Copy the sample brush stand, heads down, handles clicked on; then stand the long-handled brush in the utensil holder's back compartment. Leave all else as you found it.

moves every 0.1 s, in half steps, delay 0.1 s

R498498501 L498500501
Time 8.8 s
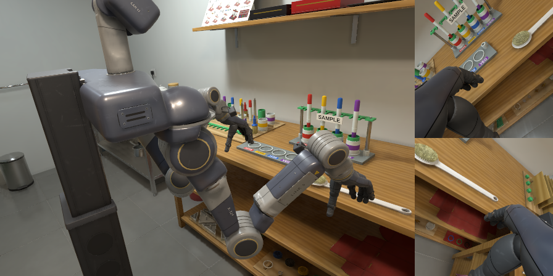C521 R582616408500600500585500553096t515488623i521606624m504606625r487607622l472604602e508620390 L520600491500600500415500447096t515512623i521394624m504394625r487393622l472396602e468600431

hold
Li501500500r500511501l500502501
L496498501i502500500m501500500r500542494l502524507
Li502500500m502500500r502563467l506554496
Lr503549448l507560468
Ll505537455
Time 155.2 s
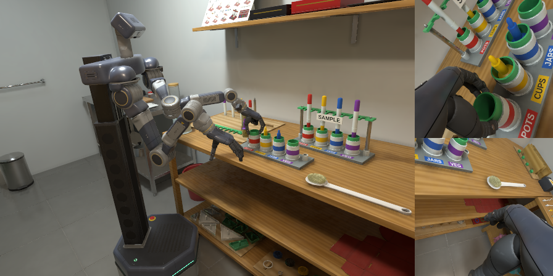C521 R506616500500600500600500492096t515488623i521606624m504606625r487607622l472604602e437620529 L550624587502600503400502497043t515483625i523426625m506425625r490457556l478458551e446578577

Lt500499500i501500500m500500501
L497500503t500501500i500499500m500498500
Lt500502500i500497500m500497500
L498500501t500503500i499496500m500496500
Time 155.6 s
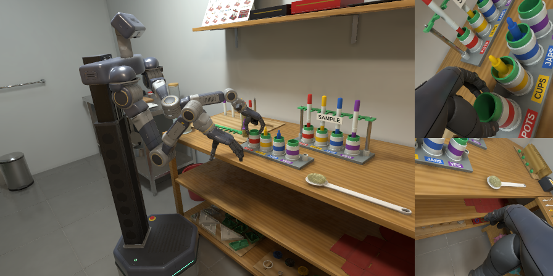C521 R506616500500600500600500492096t515488623i521606624m504606625r487607622l472604602e437620529 L550624587501600503400501497047t515486625i524424625m506423625r490457556l478458551e446578577

L498494501t500507499i500492500m500492500r500501502l500501501
L499474503t500508500i500492501m500488501r500503504l501502505
L499450504t500505500i500494500m500493500r500501505l500501504
L499426511t500501500m500498500r500501503l501502504e511458490
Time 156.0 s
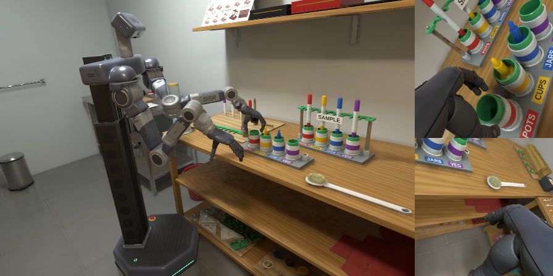C521 R507616500500600500600500492096t515488623i521606624m504606625r487607622l472604602e437620529 L550618587501600503400501497065t515493624i523415626m506413625r490459560l478460554e447576576

L499410523498500501500r500500502l500501504
L499416549496498499500r500500502l501501504
L501432575496496499500r500500502
L502450592496494501500r500500502
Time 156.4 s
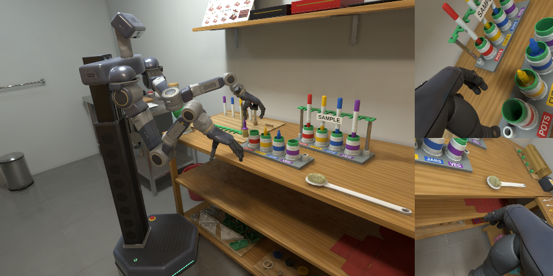C521 R506616500500600500600500492096t515488623i521606624m504606625r487607622l472604602e437620529 L551601597501600501400501496064t515493624i523414625m506413625r490459563l479461559e451566575

L503464600496494501500r500500502e545474521
L502478604496494499500r500500502e546476525
L503486606494494500500e548480531
L501490607494492500500r500501501e552484538
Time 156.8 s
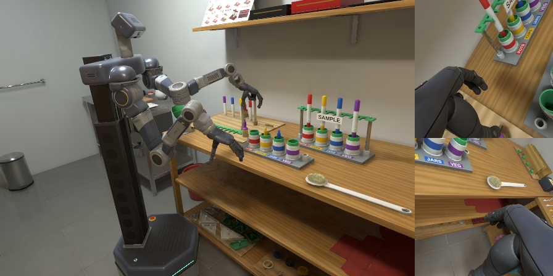C521 R506616500500600500600500492096t515488623i521606624m504606625r487607622l472604602e436620529 L552596619501600497400501491064t515493624i523414625m506413625r490459565l479461559e461561581

L501492607496492499500r500501501e551486542
L503494606496492499500e551488547
L503494606496492499500e553484554
L503494606494492500500
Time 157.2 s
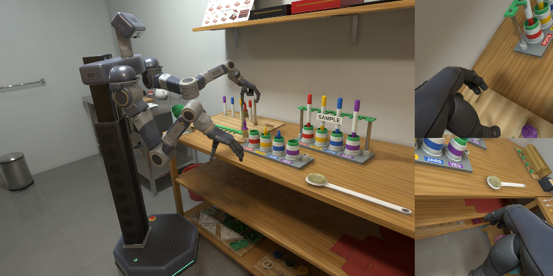C521 R506616500500600500600500492096t515488623i521606624m504606625r487607622l472604602e437620529 L553594642501600494401500485064t515493624i523414625m506413625r490460566l479461559e473558591

L503494606493492498500
L501494607495492497500
L501492607496494499500e544486576
L501492607496494499500e542478583
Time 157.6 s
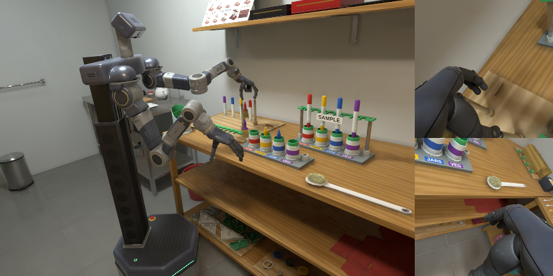C521 R506616500500600500600500492096t515488623i521606624m504606625r487607622l472604602e437620529 L554593665502599489402500480064t515493624i523414625m506413625r490460566l479461559e484555606

L503494606495492497500e533486584
Re500496500 L502494604495492497500e529488589
L500494605496492499500e524486595
L500494605496492499500e516492596
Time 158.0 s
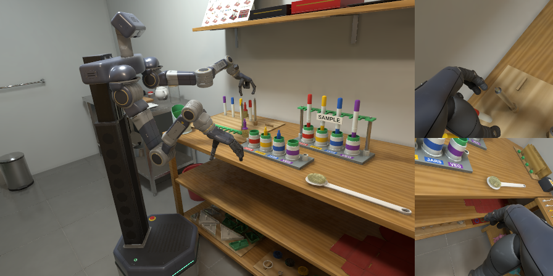C521 R506616500500600500600500492096t515488623i521606624m504606625r487607622l472604602e436620529 L556592688503599485403499474064t515493624i523414625m506413625r490460566l479461559e490552626

L502494604495492497500e511488599
L502500604495492497500
L500506605495492497500
L501520601497494497500
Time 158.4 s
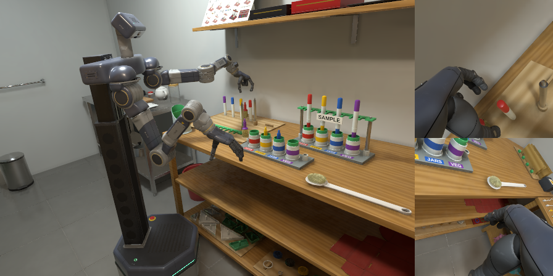C521 R506616500500600500600500492096t515488623i521606624m504606625r487607622l472604602e436620529 L557592711505598481405499469064t515493624i523414625m506413625r490460566l479461559e491550649

L500536592497494499500
L500556571499496498500
L501568548
L500564521499498498500
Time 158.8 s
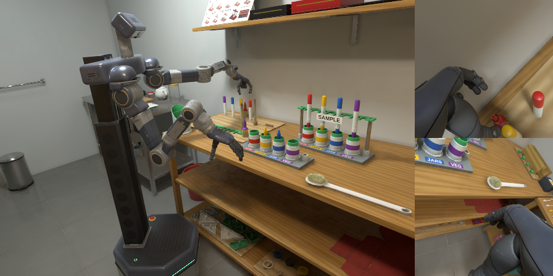C521 R506616500500600500600500492096t515488623i521606624m504606625r487607622l472604602e436620529 L558604728506598480406499466064t515493624i523414625m506413625r490460566l479461559e486555667

L497548505
L497524499e497506499
L497506497502500499500
hold
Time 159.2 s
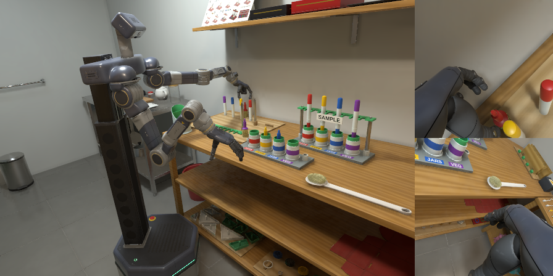C521 R507616500500600500600500492096t515488623i521606624m504606625r487607622l472604602e437620529 L558611729507598480406499466064t515493624i523414625m506413625r490460566l479461559e486557669

hold
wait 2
L499498496
L498498494
hold
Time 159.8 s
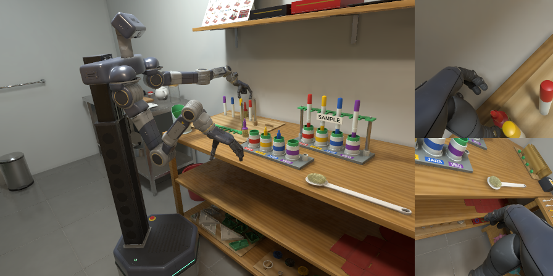C521 R507616500500600500600500492096t515488623i521606624m504606625r487607622l472604602e437620529 L558611728507598480406499466064t515493624i523414625m506413625r490460566l479461559e486558668

hold
L497498497
hold
L495504497t500493500i500507500m500507500
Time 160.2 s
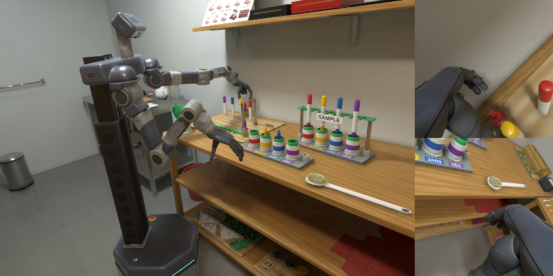C521 R507616500500600500600500492096t515488623i521606624m504606625r487607622l472604602e437620529 L558611728507598480406499466064t515493624i523414625m506413625r490460566l479461559e486558668

L493520498t500487500i500512500m500512500
L491534499t500488500i500512500m500512500
L494542500t500498500i500503500m500504500
L496542501t500496500i500502500m500502500r500500499
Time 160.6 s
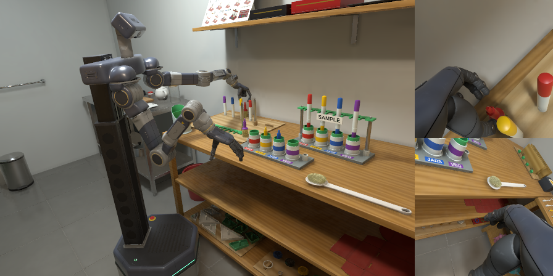C521 R507616500500600500600500492096t515488623i521606624m504606625r487607622l472604602e437620529 L557618728507598480406499466041t515481624i523426625m506425625r490460566l479461559e486561668

L497534499t500498500i500504500m500504500r500499500
L497522497502500499500t500496500
Li500501500m500501500
Lt501490498i500503499m500504499r500500498l500499499
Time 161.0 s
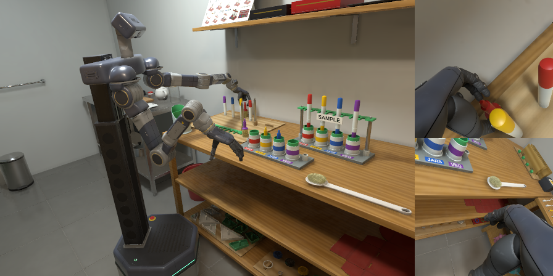C521 R507616500500600500600500492096t515488623i521606624m504606625r487607622l472604602e437620529 L557623728507598481406500466034t515478624i523429625m506429625r490459566l479461559e485564668

Lt500499500i500501500m500501500r500501500l500500501
Lt500494499i500504500m500504499r500500499l500500499
Lt500499501m500504501r500500501l500500501
Lt500498501i500504501
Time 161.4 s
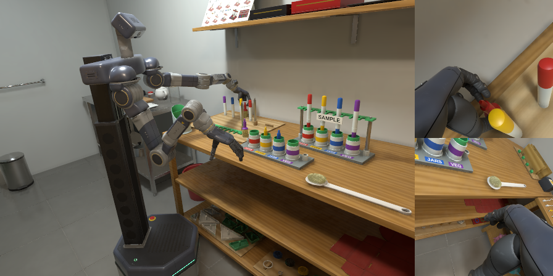C521 R507616500500600500600500492096t515488623i521606624m504606625r487607622l472604602e437620529 L557623728507598481406500466025t515472624i523433625m506433625r490460565l479461559e485564668

Lt500498501i500504501m501504501
Lt500496500i500505500m501505500
L497498499t500495500i500507500m500506500
Lt500495500i500507500m500506500
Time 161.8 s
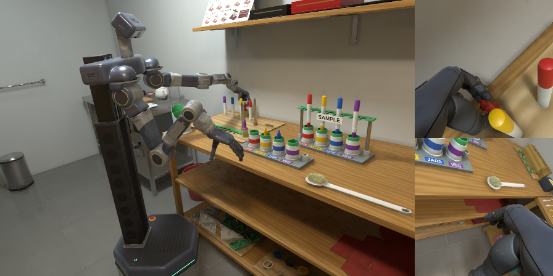C521 R507616500500600500600500492096t515488623i521606624m504606625r487607622l472604602e437620529 L557623728507598481406500466016t515469625i523438626m507439626r490460566l479461560e485564668

Lt500495500i500506500m500506500
Lt500500499i500507499m500501499
Lt500493498i500504499m499504498
Lt501484495i499506497m499507496r500500497l500500498
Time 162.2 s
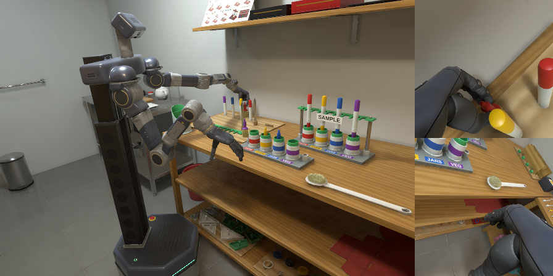C521 R506616500500600500600500492096t515488623i521606624m504606625r487607622l472604602e437620529 L557623728507598481406500466012t515469625i524444626m506441626r490460566l479461560e485564668

Lt502481494i498506497m500508497l501500497
Lt502484495m500507497r500500497
L497488499r500500497l501499497
L497462499r500500497
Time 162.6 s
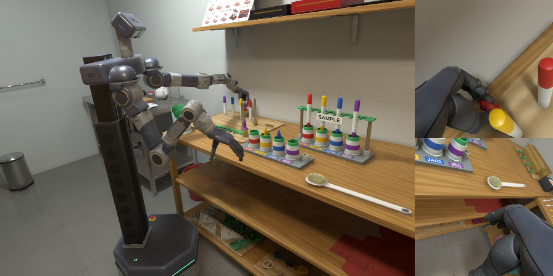C521 R507616500500600500600500492096t515488623i521606624m504606625r487607622l472604602e437620529 L557623728507598481406500466010t515467624i524443626m506441626r490460562l479461556e485564668

L499432498r500500497l500500498
L499408496i499508497r500500497l500500498
L495396497e508450498
L495390497r500499498l500499498e505444503
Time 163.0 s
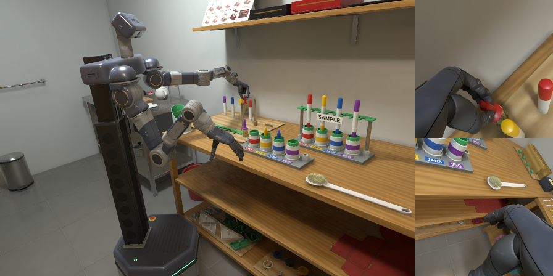C521 R507616500500600500600500492096t515488623i521606624m504606625r487607622l472604602e436620529 L557605728507598481406500466010t515467624i524443625m506441626r491460559l479460553e487556666

L498390492e501444496
L496396476
L495408453500502500500r499499499l500499499
L496430423500504500500
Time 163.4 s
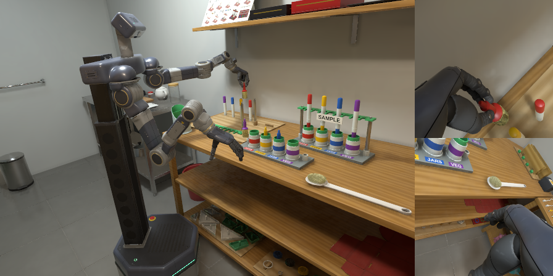C521 R506616500500600500600500492096t515488623i521606624m504606625r487607622l472604602e436619529 L556583723507598481406500466010t515467624i524444625m506441626r490459557l478459552e489545661

L496452403500508500500t502483494i498508497m499509496l500499499e518480412
L495472392500512500500t502481494i498509497r500499499e514486405
L494486391498514501500t502480492i497510496m500510495e507494410
L494494391498516501500t502480493r500499499e501502413
